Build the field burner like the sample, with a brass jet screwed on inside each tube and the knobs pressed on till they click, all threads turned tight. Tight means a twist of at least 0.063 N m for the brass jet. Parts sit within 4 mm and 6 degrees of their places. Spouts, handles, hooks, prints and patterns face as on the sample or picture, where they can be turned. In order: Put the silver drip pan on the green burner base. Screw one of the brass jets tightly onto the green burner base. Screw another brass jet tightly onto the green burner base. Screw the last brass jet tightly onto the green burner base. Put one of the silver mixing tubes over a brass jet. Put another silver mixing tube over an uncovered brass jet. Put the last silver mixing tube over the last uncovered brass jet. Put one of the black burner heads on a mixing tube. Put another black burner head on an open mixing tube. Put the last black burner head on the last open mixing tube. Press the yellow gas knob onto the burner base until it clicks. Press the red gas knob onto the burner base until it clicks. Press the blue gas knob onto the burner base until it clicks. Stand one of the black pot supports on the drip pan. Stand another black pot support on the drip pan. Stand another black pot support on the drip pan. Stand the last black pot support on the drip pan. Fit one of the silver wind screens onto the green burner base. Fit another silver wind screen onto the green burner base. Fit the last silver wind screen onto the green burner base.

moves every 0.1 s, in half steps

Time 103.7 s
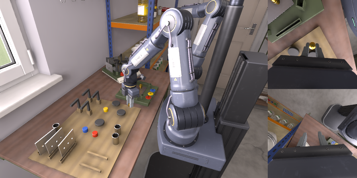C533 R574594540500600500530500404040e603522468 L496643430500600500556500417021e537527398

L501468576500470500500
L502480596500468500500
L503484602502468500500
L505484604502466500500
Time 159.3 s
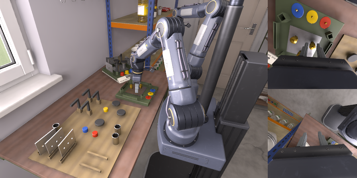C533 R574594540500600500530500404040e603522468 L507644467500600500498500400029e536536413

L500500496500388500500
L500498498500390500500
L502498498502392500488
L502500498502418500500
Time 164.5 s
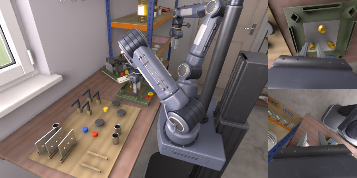C533 R574595540500600500530500404040e603522468 L507644467500600500545501589030e500546400

L502498498502388500500
L502498496502388500500
L502498496500388500500
L502498498500386500500
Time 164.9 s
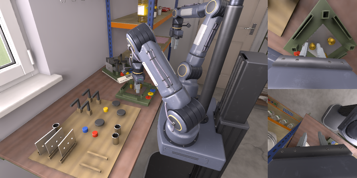C533 R574595540500600500530500404040e603522468 L507644467500600500465500594030e507541402

L502498498500388500500
L502498498500388500500
L500500498500388500500
L500500498500386500500
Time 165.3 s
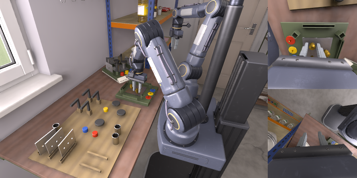C533 R574595540500600500530500404040e603522468 L507644467500600499407500537030e515538405

L502498498500386500500
L502498498502386500500
L502498498502388500500e545490516
L502498496500386500500
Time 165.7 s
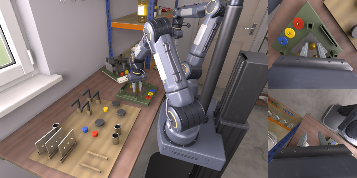C533 R574595540500600500530500404040e603522468 L507644467500600500410500456030e523536408

L502500498500388500500
L500500498500388500500
L500500498500386500500
L502498498500388500500
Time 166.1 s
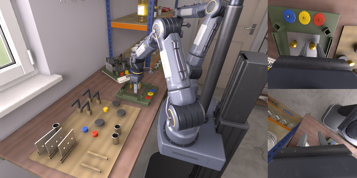C533 R574595540500600500530500404040e603522468 L507644467500600500472500404030e532536412

L502498498500384500500
L502498496500384500500
L500500498500388500500
L500500498502388500500
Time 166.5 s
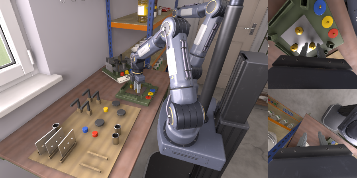C533 R574594540500600500530500404040e603522468 L507644467501600500552500415030e541536416

L500500498500386500500
L502498496500386500500
L502498498500390500488e551518524
L500498498500412502500
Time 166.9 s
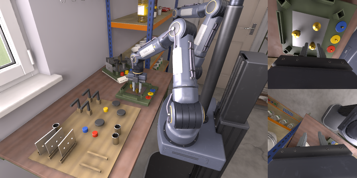C533 R574595540500600500530500404040e603522468 L507644467500600500598500479029e550539421

L500500498500434502500
L500500498500464500500
L500500498500488500493
hold
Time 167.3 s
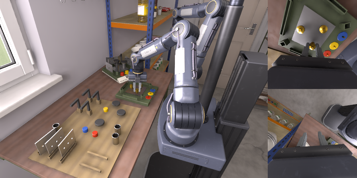C533 R574594540500600500530500404040e603522468 L507644467500600500600500501021e554541423

hold
hold
hold
L500500498500514500500
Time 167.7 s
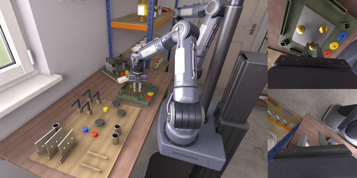C533 R574594540500600500530500404040e603522468 L507644467500600500600500500021e554541423

L500500498500532500500
L500500498500566500500
L500500498500596500500
L500500498500612500500
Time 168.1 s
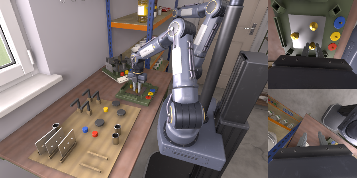C533 R574594540500600500530500404040e603522468 L507644467500600500585500448021e549539420

L500500498500612500500
L500500498500610500500
L500500498500614500500
L502500498500612500500
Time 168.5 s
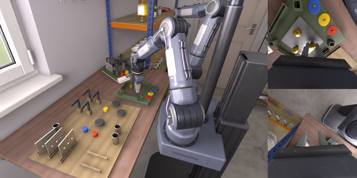C533 R574595540500600500530500404040e603522468 L507644467500600500520500402021e540536416

L502500498500612500500
L502500498500612498500
L500500496500612498500
L500500496500614500500
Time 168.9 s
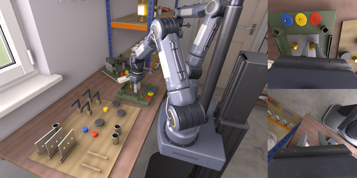C533 R574595540500600500530500404040e603522468 L507644467500600500442500419021e530536411

L500500496500612500500
L500500496500614500500
L500500496500614500500
L500500496500612500500e467508489
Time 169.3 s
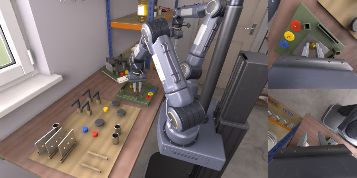C533 R574595540500600500530500404040e603522468 L507644467500600500401500489021e521537407

L500500496500612500500
L500500496500612500500
L500500496500612500500
L500500496500612502500
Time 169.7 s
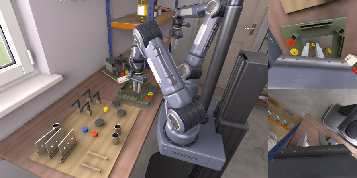C533 R574595540500600500530500404040e603522468 L507644467500600500425500566021e514539404

L500500496500612502500
L500500496500612500500
L500500498500614500500
L500500498500614502500
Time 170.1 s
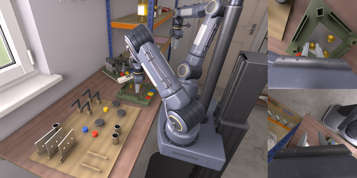C533 R574594540500600500530500404040e603522468 L507644467500600500498500600021e506542401

L500500498500610502500
L500500498500614500500
L500500498500608500500
L500500498500582500500
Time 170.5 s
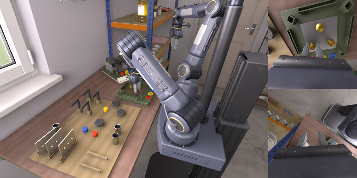C533 R574594540500600500530500404040e603522468 L507644467500600500569500572021e499547399

L500500498500548500500
L500500498500524500500
hold
hold
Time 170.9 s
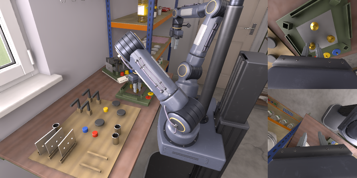C533 R574595540500600500530500404040e603522468 L507645467500600500580500560021e497549398

L500500498500512500500
L500500498500530502500
L500500498500560502500
L500500498500582500500
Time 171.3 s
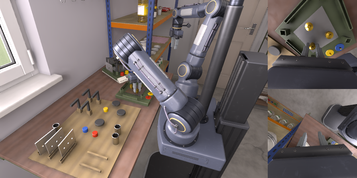C533 R574595540500600500530500404040e603522468 L507644467500600501594500533022e495550398

L500500498500572500500
L500500496500546500500
L500500496500522500500
hold
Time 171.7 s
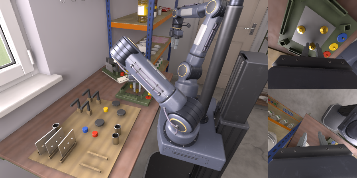C533 R574594540500600500530500404040e603522468 L507645467500600501600500504022e492553397

hold
L500500496500500502510
L500500496500500502508
hold
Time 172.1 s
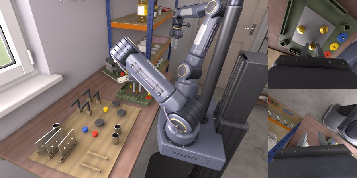C533 R574595540500600500530500404040e603522468 L507645467500600501600500503031e492553397

hold
L502498498498496500500
L502498498500478500500
L502498498500454500500
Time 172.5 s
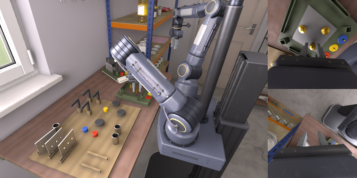C533 R574595540500600500530500404040e603522468 L506645467500600500599500514030e493552397

L502498496500424500500
L502498498500400500500
L502498498502390500500
L502498498502392500500
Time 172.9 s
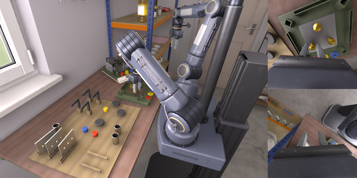C533 R574595540500600500530500404040e603522468 L507645467500600500565500576030e498548399

L502498496500410500500
L502496496500438500500
L502480498500466500500
L500464494500482500500
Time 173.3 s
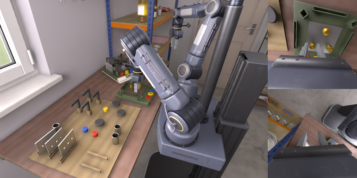C533 R574595540500600500530500404040e603522468 L507642467500600500530500595030e502544400

L495454478500482500500
L488452458500474500500
L481468431500470500500
L474484409500466500500
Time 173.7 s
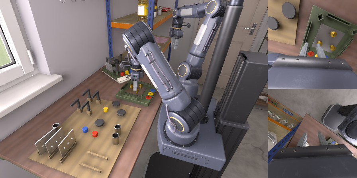C533 R574595540500600500530500404040e603522468 L504634456499600500511500599030e505538390

L469494395500464500500
L469496395500464500517
L469496391500464500500
L469494393500464500500
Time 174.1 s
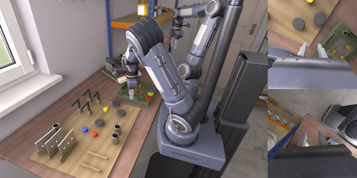C533 R574595540500600500530500404040e603522468 L497633434499600500483500599045e509532372

L469494393500464500500
L469496393498464500500
L469496391498462500500
L469496393500464500500
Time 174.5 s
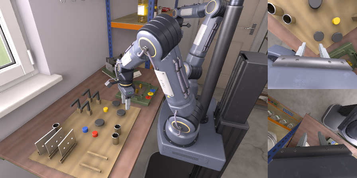C533 R574594540500600500530500404040e603522468 L491633411500600500457500590047e517528356

L469494393500464500500
L469496395498464500500
L472498405498466500500
L477502423500472500500
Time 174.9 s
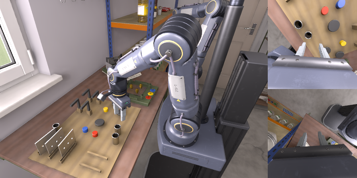C533 R574594539500600500530500404040e603522468 L484632390500600500436500577047e527526346

L486512449500478500500
L493524470498482500500
L497524488498490500500
L500514498
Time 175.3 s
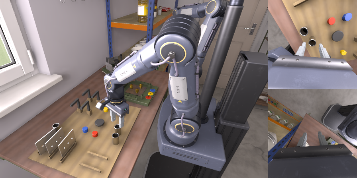C533 R574594540500600500530500404040e603522468 L483636385500600500428500569047e527526344

L500508500
hold
hold
hold
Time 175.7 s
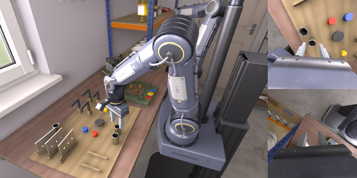C533 R574594539500600500530500404040e603522468 L483637385500600499428500569047e525527345

hold
hold
L502500500
hold
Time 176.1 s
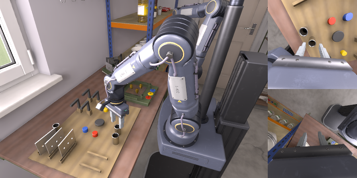C533 R574594539500600500530500404040e603522468 L483637385500600499428500569047e526527345

hold
hold
L502512498
L502528498
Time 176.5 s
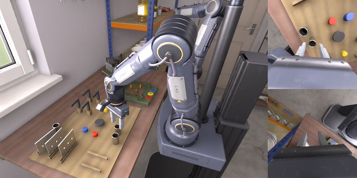C533 R574594539500600500530500404040e603522468 L483639385500600499428500569047e525527345

L502536498502498500500
L502536500
L502526500
L502516500
